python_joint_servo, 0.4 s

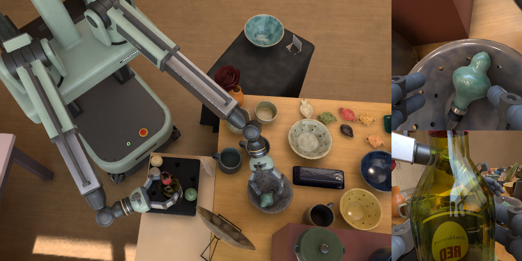R joints 13 67 182 91 -88 -24, 654 -54 748, 26 97 0, 97 -26 0, 63, tips 0 -42 145, 12 38 146, -12 38 146. L joints 10 75 264 43 -35 3, 883 226 663, 74 -27 -61, -58 -71 -39, 62, tips 0 40 146, 12 -39 147, -12 -39 146. Torso joints 477. Camera 980 -137 1988, -32 22 -92, 64 77 -4
right.servo_j([0.219, 1.165, 0.182, 1.590, -1.531, -0.411])
right.gripper.move(0.063)
right.move_thumb(0.000, -0.042, 0.145)
right.move_index(0.012, 0.038, 0.146)
right.move_middle(-0.012, 0.038, 0.146)
left.servo_j([0.183, 1.315, 0.264, 0.755, -0.616, 0.050])
left.gripper.move(0.062)
left.move_thumb(0.000, 0.040, 0.146)
left.move_index(0.012, -0.039, 0.147)
left.move_middle(-0.012, -0.039, 0.146)
torso.move(0.477)

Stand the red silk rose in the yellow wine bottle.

right.gripper.move(0.048)
right.move_thumb(0.000, -0.004, 0.133)
right.move_index(0.012, 0.003, 0.137)
right.move_middle(-0.012, 0.003, 0.137)
left.servo_j([0.194, 1.358, 0.244, 0.724, -0.655, 0.085])
